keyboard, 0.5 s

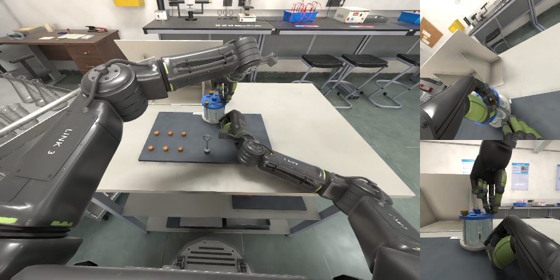R 49 398 470, -51 57 64, 36 -54 76, 0, tips 21 44 81, 18 45 123, 6 43 74, -10 41 66, -22 39 60. L 58 313 504, -3 100 8, 34 8 -94, 6, tips 20 -34 124, 25 -58 125, 6 -53 124, -10 -43 56, -22 -42 51. Base. Head 2 48. Camera 1276, 0 74 67, 100 0 0

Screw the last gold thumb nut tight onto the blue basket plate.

L> a1 z16 thumb 2 34 12 index 4 -21 5 middle 0 -20 5 ring 0 1 2 little 0 1 3
